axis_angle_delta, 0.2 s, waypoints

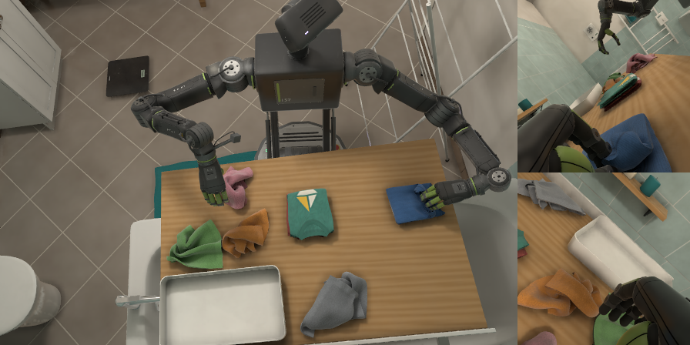R 423 -258 1025, 1 0 -100, 98 20 1, 60, tips 15 9 124, 21 84 125, 4 84 125, -13 85 122, -28 87 109. L 421 417 890, 9 -54 -84, -15 82 -55, 0, tips 16 -38 124, 21 -54 127, 7 -52 126, -13 -47 122, -28 -49 110. Base. Camera 861 1 2248, -37 -11 -92, -1 99 -11

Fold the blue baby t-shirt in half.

right position: 0.0 0.0 0.0; rotation: 0.99 0.14 -0.02 0.1; gripper: 6.0; thumb: 0.0 0.0 0.0; index: 0.0 0.0 0.0; middle: 0.0 0.0 0.0; ring: 0.0 0.0 0.0; little: 0.0 0.0 0.0
left position: 0.0 0.1 0.1; thumb: 0.4 -3.4 -1.8; index: -0.2 2.3 -1.1; middle: -0.2 1.0 -0.6; ring: 0.0 -0.2 0.0; little: 0.0 -0.2 0.0
base: 0.0 0.0 0.0
